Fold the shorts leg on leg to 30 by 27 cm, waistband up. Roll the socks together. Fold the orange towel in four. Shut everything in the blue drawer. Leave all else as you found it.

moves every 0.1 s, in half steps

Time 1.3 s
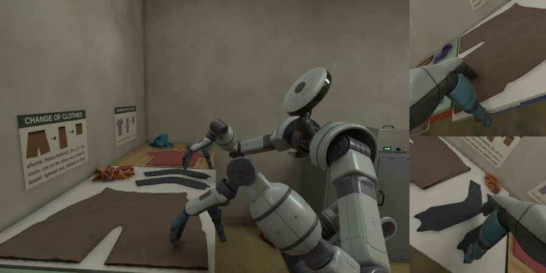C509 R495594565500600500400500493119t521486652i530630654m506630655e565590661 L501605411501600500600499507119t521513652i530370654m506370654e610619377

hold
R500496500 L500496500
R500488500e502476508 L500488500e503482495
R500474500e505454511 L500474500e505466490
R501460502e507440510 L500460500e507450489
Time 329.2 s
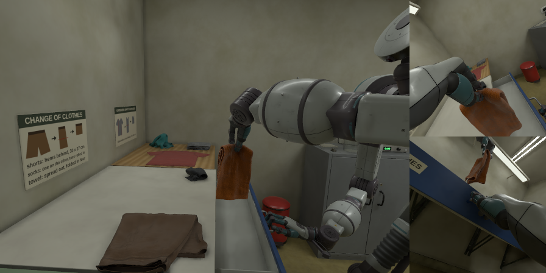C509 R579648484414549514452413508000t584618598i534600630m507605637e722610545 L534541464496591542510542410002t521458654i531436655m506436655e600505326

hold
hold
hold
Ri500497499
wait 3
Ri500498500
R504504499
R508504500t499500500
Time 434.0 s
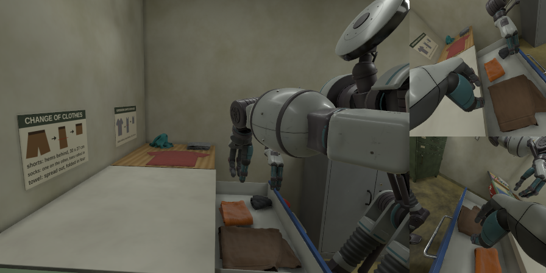C509 R587594499496598483477483404035t521530653i530586655m506585654e654534627 L535563442501600500514500401035t522470653i530415655m506415655e581512313

Re520534490
Re519536488
Re521540485
Re522544483
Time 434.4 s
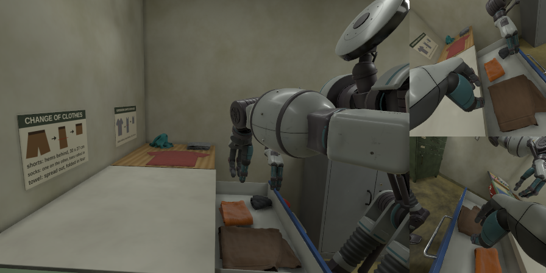C509 R587594499496598483477482404035t521530653i530586655m506585654e658541624 L535563442501600500514500401035t522470653i530415655m506415655e581512313

Re523546481
Re525550478
Re526554474
Re527556471
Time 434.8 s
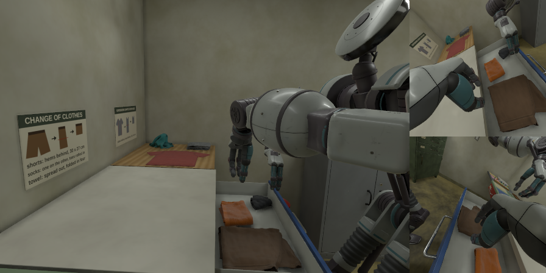C509 R586594499496598483477482404035t521530653i530586655m506585654e663551620 L535563442501600500514500401035t522470653i530415655m506415655e581512313

R502500499e526558467
Re525560465
Re526562461
Re525562457
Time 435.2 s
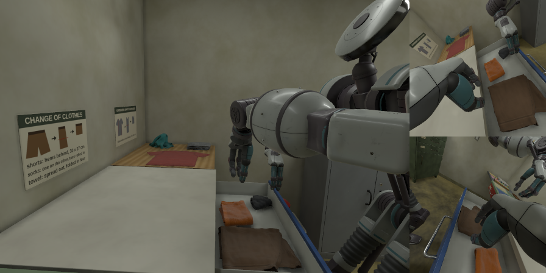C509 R587594499496598483477482404035t521530653i530586655m506585654e669563613 L535563442501600500514500401035t522470653i530415655m506415655e581512313

Re524562453
Re523562449
Re519562446
Re518562442
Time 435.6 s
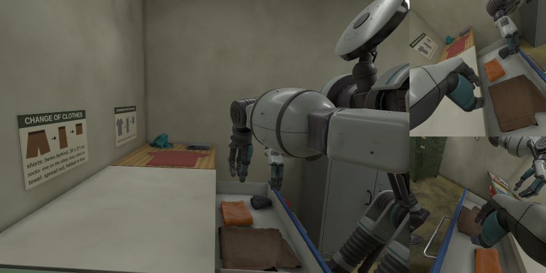C509 R587594499496598483477482404035t521530653i530586655m506585654e674575603 L535563442501600500514500401035t522470653i530415655m506415655e581512313

Re518560440
R504502513499504502500t500503500i500497500m500497500
R510506541493512504500t500505500i500495500m500496500
R519508563489520505500m500496500e618478490
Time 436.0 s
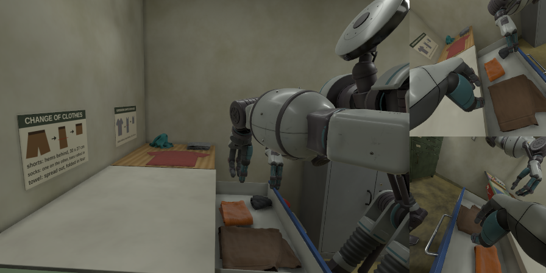C509 R588595504494598480472479406028t522534653i530582655m506582654e682581596 L534563442501600500514500401035t522470653i530415655m506415655e581512313

R525508570485524506500t500504500i500495500m500496500e638482467
R528510567486526508500t500504500i500495500m500496500e643482453
R528510565488526508500t500504500i500495500m500496500e633462464
R528514560488526508500t500504500i500495500m500496500e623462459 L499502498
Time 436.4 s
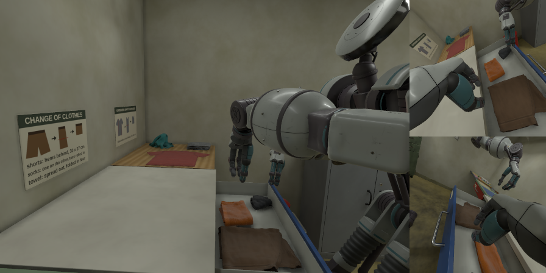C509 R593597517485595472458468415018t522538653i530576655m506578654e710576589 L535563442501600500514500401035t522470653i530415655m506415655e581512313

R527516557488524508500t500504500i500495500m500496500e613472444
R528520552488526508500t500504500i500495500m500496500
R528518546488526508500t500504500i500495500m500496500
R533520540486526508500t499504500i500495500m500496500
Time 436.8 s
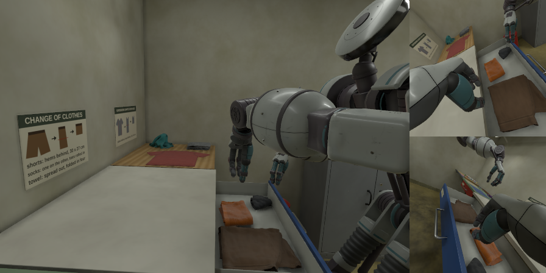C509 R598600527474591467446458427008t522543653i530570655m506573654e731572575 L535563442501600500514500401035t522470653i530415655m506415655e581512313

R536520537486526510500t499504500i500494500m500496500
R539522534488526514500t500504500i500495500m500496500
R545524532488526516500t500504500m500495500
R548528529488528516500t500504500m500495500
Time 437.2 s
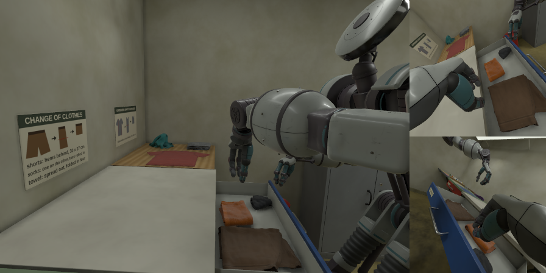C509 R606604534459584465439446442000t521547653i530565655m506568654e748569553 L535563442501600500514500401035t522470653i530415655m506415655e581512313

R550530527488528516500t500504500m500496500e558484372
R549532523490528515500t501506498i500495498m500499499e548474390
R544532520490526515500t502518494i499487495m500495498e543468412
R536532516488526516500t503525489i499482492m500493496e531474422
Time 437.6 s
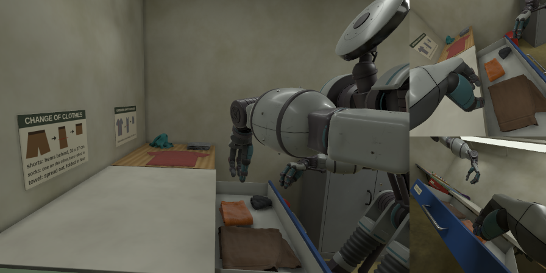C509 R615610539444576468436435459000t521552653i529564655m506563653e759565530 L535563442501600500514500401035t522470653i530415655m506415655e581512313

R531536512488526514500t502517494i499487495m500496498e520484427
R522538504489526514500t502508497i501493497m501500500e510492430
R512540497493522512500t501500499i501498499m500503501e505496448
R506542492495518510500t501499499i501499499m500503501e501500462
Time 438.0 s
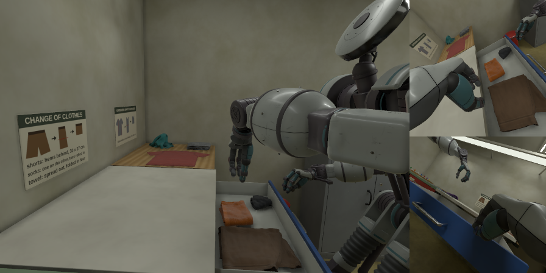C509 R618617539432568473437427474000t521551652i530565655m506564653e762563516 L535563442501600500514500401035t522470653i530415655m506415655e581512313

R503544491496516507500t500499500m500502501e497506461
R503544489497516509500i500499500e491514448
R503544489497516509500e489514455
R502542491498514507500t501504499i500497499m500499500e493510475
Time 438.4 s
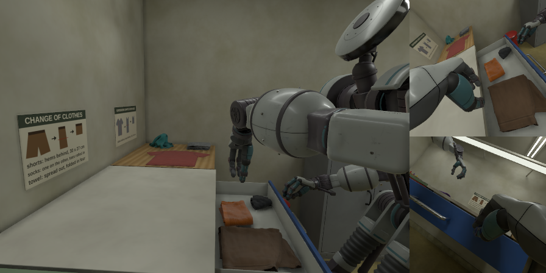C509 R619626537425563479440422483000t520550652i530565655m506565654e760565507 L535563442501600500514500401035t522470653i530415655m506415655e581512313

R497536497t502517493i499488495m500495497e498504509
R492532500500504500500t504526489i499482492m500492496e498504530
R488528502t503517493i499488495m500495498e493510527
R488522502500500500500t502508497i498494498m500499500
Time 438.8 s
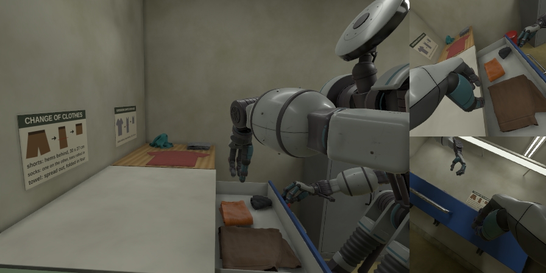C509 R617632538424562481440421485000t520554651i533562654m506563653e759566510 L535563442501600500514500401035t522470653i530415655m506415655e581512313

R492512500t501500500i497500500m500501501
R496502499t500497501i499501501m500502501
Rt501497500i500501500
hold
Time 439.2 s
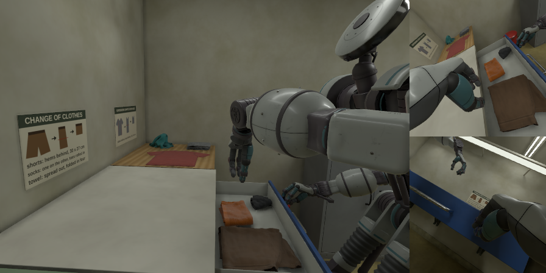C509 R616633537424562481440421485000t520550652i531564655m506565654e758568511 L535563442501600500514500401035t522470653i530415655m506415655e581512313

hold
R496500501t501503499i500498499m500500499
R492500500t502516494i499489495m500495497
R487500500t504528488i499481491m501491495
R485500500t504525489i499483492m501492496
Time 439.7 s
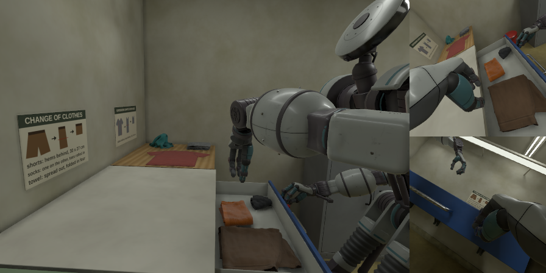C509 R615633537424562481440421485000t520555650i534561653m506563653e758569511 L535563442501600500514500401035t522470653i530415655m506415655e581512313

R482500501t503515494i496491496m501496498
R478500502t502504498i495501500m500498499
R471500502t501497500i496504502m499500500
R463500503t500491502i499505502m499502501e485518527
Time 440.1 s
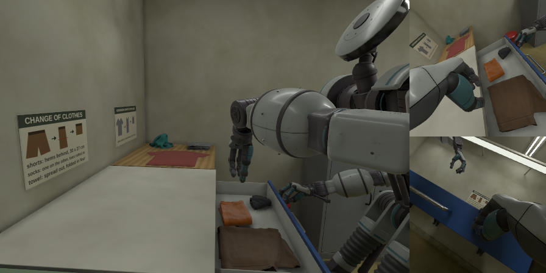C509 R612633538424562481440421485000t519558649i533561653m506564653e756571512 L535563442501600500514500401035t522470653i530415655m506415655e581512313

R455500503t501491502i500505502e481522533
R451500504t501492502m499503502
R445500504
R441500505t499500500i500498500m499503502
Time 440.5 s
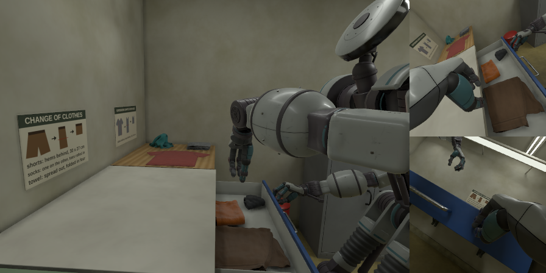C509 R602633538423562481440421485000t520549650i532566655m505563653e752576518 L535563442501600500514500401035t522470653i530415655m506415655e581512313

R435500505t502515495i499489496m500498499
R433500505498498499500t504528489i498480491m501494497e464532546
R430500504t504528487i498481490m501493496e461532551
R430502504t503518492i495490495m501496498e458532548
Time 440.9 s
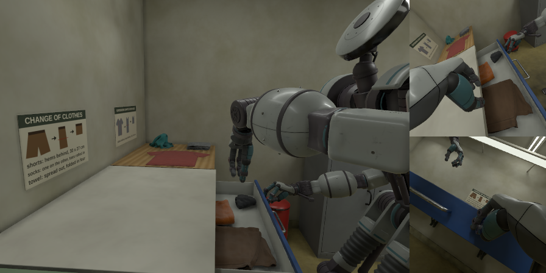C509 R589633539424561480440421485000t520560648i534557652m505562653e744583525 L535563442500600500514500401035t522470653i530415655m506415655e581512313

R430502504t501506497i497498499m500499499e456534542
R429500507t503499500i503499500m500500501e454532543
R430500504t500491502i501504502m500503501e452532543
R430498504t499488503i500506503m499504502e450530544
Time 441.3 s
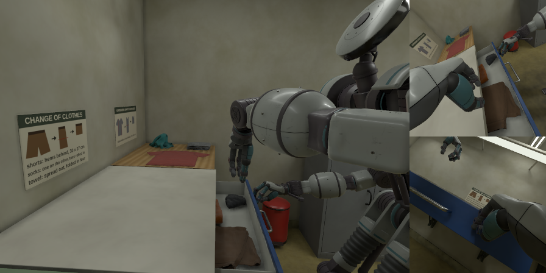C509 R576633540424561480441421485000t519559647i533560653m505563653e735589533 L535563442500600500514500401035t522470653i530415655m506415655e581512313

R431500506i501506503e450528542
R428500505t499489503m499505503e448526543
R431500506i501502501
R433500505t499499500i499498499m499504502
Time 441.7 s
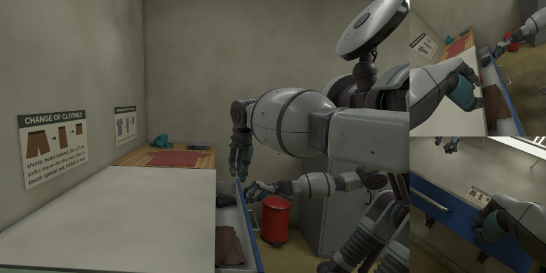C509 R562633541424561480440421485000t518549650i534566656m504564654e725595541 L535563442501600500514500401035t522470653i530415655m506415655e581512313

R437500504t502515495i498488495m500498499
R439500504t504528488i497482491m501494496
R443500504t505528488i498485491m501493496e453514537
R447500503t504519492i498495496m500497498
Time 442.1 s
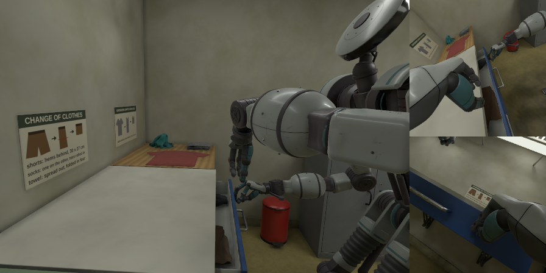C509 R550633542424561480441421485000t517556648i532553651m504563653e715599546 L535563442501600500514500401035t522470653i530415655m506415655e581512313

R451500504t503509496i500501499m500498499
R455500503t504501499i504504501m501500500
R461500503t501493502i502509504m501502501
R465500502t500490503i501510505m500503502
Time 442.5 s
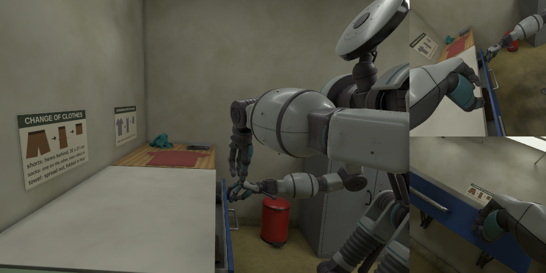C509 R542633542424561480441421485000t517557647i532556652m504565654e707601551 L535563442501600500514500401035t522470653i530415655m506415655e581512313

R471500500
R475500501
R481500499t502508497i499493497m500499499e483500520
R485502500t504522492i498484493m501495497e487498519
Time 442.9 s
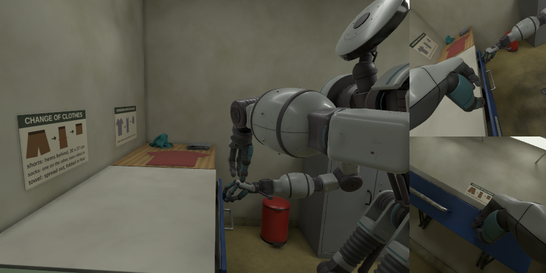C509 R537633543424561480441421485000t517550649i533563655m504564654e703602553 L535563442501600500514500401035t522470653i530415655m506415655e581512313

R489502499t506531487i497479489m501492495e491500513
Rt504522491i497487493m501494497e495500506
Rt503512495i499494496m501497498
Rt503504498i502497499m501498499
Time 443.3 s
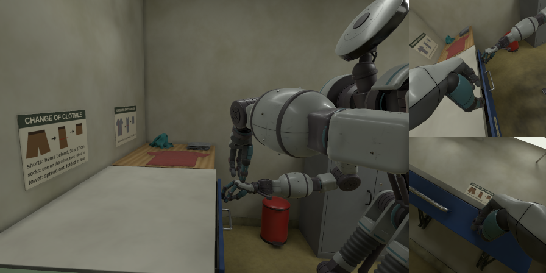C509 R536633542424561480441421485000t518560647i533555651m504565653e702602554 L535563442501600500514500401035t522470653i530415655m506415655e581512313

Rt500496502i499507504m500501501
Rt499489504i499509505m500503502
Rt500490503i500508503
Rt500491502
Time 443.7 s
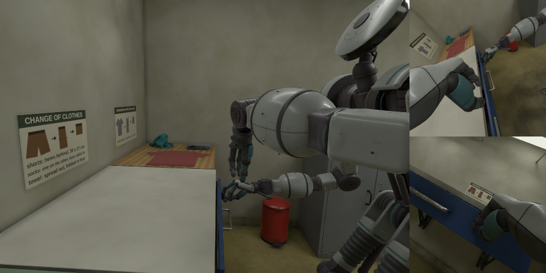C509 R536633542424561480441421485000t517555649i533562655m504565655e702602554 L535563442501600500514500401035t522470653i530415655m506415655e581512313

Ri501503501
R494500500
R490500501t501503499i501501500m500501500
R487502500t503517494i499490495m500496498
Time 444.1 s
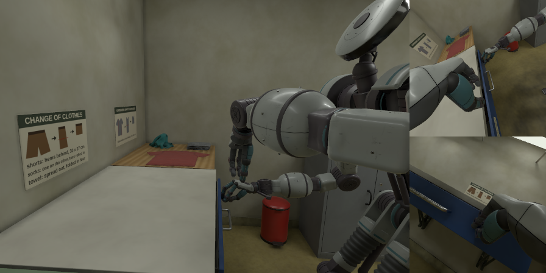C509 R535633543423561480441421485000t517550650i533563655m505564654e701603554 L535563442501600500514500401035t522470653i530415655m506415655e581512313

R487502500t505529488i496480490m501492496
R487502500
R488502502t504517493i500490495m501495497
R488502502t506510496i506493497m501497498
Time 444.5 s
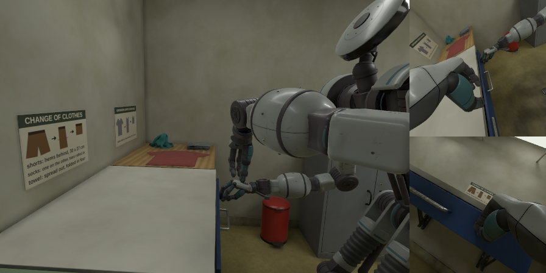C509 R533633542424561480441421485000t515556648i528560653m504565654e699603555 L535563442501600500514500401035t522470653i530415655m506415655e581512313

R488500502t504502499i505498500m501500500
R488500502t501494501i500506503m500503501
R489500499t500491502i499507503m500503502
R489500499i500505502
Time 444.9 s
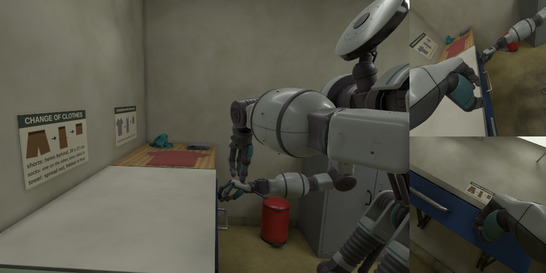C509 R531633543424561480441421485000t518553649i533563655m505565654e697603556 L535563442501600500514500401035t522470653i530415655m506415655e581512313

R489500499
R487502500t502510497i499493497m500499499
R489502499t504524491i498483492m501494496
R492502500t506531487i497480489m501489494
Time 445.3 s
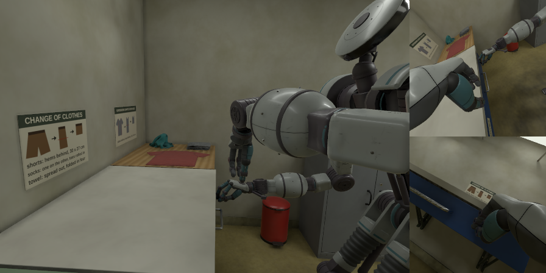C509 R528633543424561480440421485000t519555648i534559654m505565654e695604556 L535563442501600500514500401035t522470653i530415655m506415655e581512313

R492500500t504520491i497488493m501493496
R490500501t503509497i498495498m501495498
R490498501t504502499i502499500m501497499
R490500501t500494502i498506503m500499500
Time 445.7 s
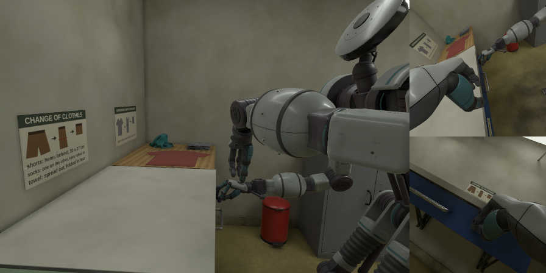C509 R526633543424561480440421485000t519561647i534557652m504566654e693604557 L535563442501600500514500401035t522470653i530415655m506415655e581512313

R490500501t500489504i499508504m500501501
R490500501t500490503i501507503
R488500502t500491503m500503501
R485502500
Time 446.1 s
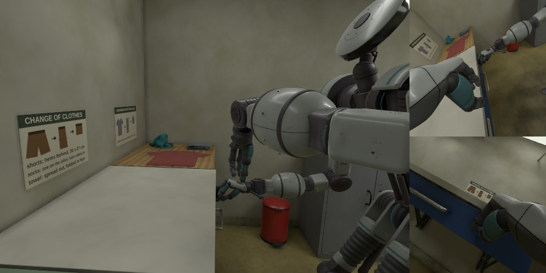C509 R525633543423561480441421485000t519553649i533564655m505563654e692605557 L535563442501600500514500401035t522470653i530415655m506415655e581512313

R484502501
R498502501i499500500
R500502500t499498500i499499500m499505502
Ri498499499
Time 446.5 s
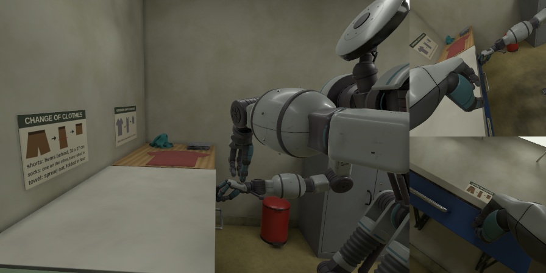C509 R525633543423561480441420485000t518550650i533565656m505564654e692605555 L535563442501600500514500401035t522470653i530415655m506415655e581512313

Rt501500500i498498499m500503501
Rt501501501m500503501
Rt502502501
R499502498t501500501i500501500m500503501 Lt500502500i500498500m500498500
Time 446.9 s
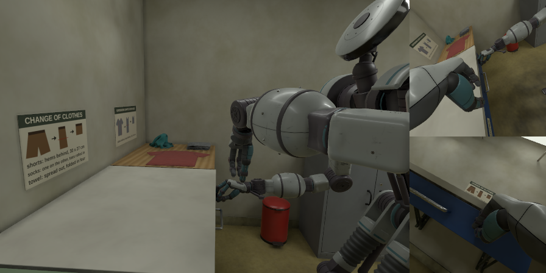C509 R526633543423561480441421485000t518550651i531563655m505564654e692605556 L535563442501600500514500401035t522470653i530415655m506415655e581512313

R512502497t501487503i501513503m499513503 L503500495502498499500t500506500i500494500m500494500
R526500496501500498500t500466503i503535503m499532504 L507500489502494501500t500509500i500491500m500491500
R541500498t501455501i500548500m498541502 L511500486505492503500t500511500i500489500m500489500
R548498500t501464499i498535498m501530499 L514500485505492503500t500511500i500489500m500489500
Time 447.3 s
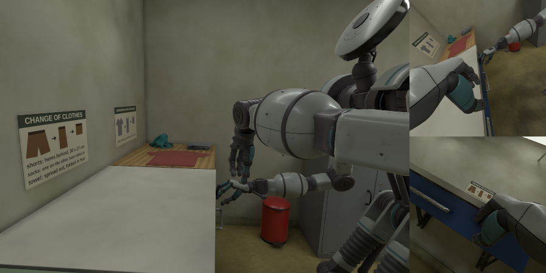C509 R529633543424562481440421485035t519530654i533586658m504585657e697603556 L535563441500600501517501401049t521476653i530407655m506407655e584512311

R552500499t501481498i497519496m501517497e546486493 L514500485506492500500t500511500i500489500m500489500
R552498499i498505498m502512497e549482496 L512500484506490500500t500511500i500489500m500489500
R555498502501498498500m501507499e551478502 L514500483507490502500t500512500i500489500m500489500
R557494502501498496500t501500501 L516500483505490503500t500509500i500492500m500491500
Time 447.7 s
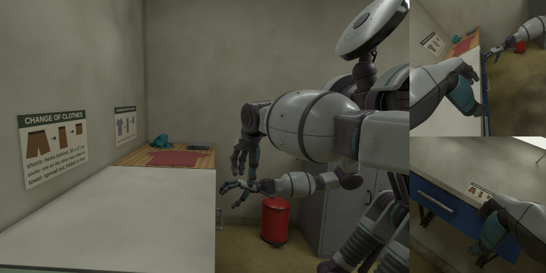C509 R539633543424562481440422485089t520503653i530613655m505612655e707600555 L538563438499600505523505403076t521490653i530393655m506394655e591512306

R557490504500500494500 L517500480507490502500t500506500i500495500
R554488505500500494500 L516500483507490502500
R539488505503500495500 L513500494e524528491
R526492503 L510498505502500501500e513558502
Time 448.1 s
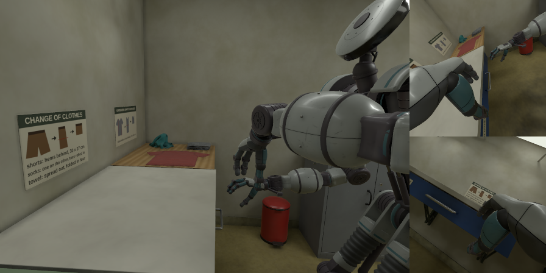C509 R551630544427566481437425483090t521503654i530613655m505614655e716594558 L542563435496599509530510405091t521497653i530387655m506387655e598513302

R518494503499500498500 L506502507502500501500e513578509
R516494504499500498500 L501500498502498501500e521576506
R518494503501500498500 L502502487502494499500e527576507
R520492503501500498500 L503500482502492499500e533576505
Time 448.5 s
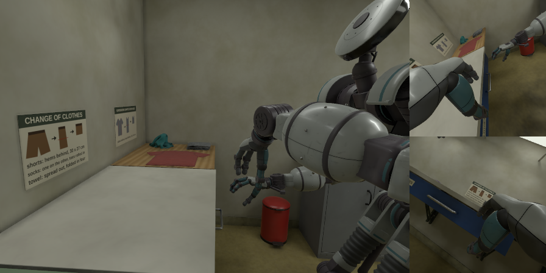C509 R555629544428567481435426483090t521503654i530613655m505614655e720591560 L542563435496599511531512406091t521498653i530387655m506387655e602528304

R524488503 L506502484502494501500e535584513
R531484505501500496500 L509502487502494501500e537594518
R536480508501500496500 L511502486502492501500e540596523
R538480509501500496500 L510502485504490501500e542586523
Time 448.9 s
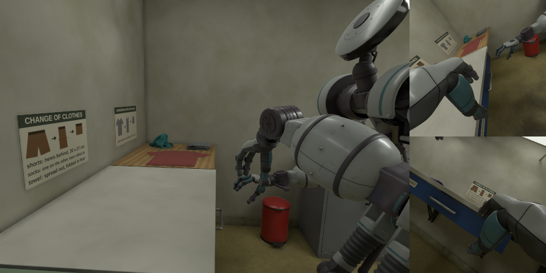C509 R561626546430569482433428483090t521503654i530613655m505614655e725585564 L544563431495599513536514408091t521498653i530387655m506387655e609546307

R538476509501500496500 L510500485505492503500e541570519
R536476508503500495500 L511502486503492503500e534556517
R529480508 L509502489501494502500e527542515
R516490504499500498500 Le514522511
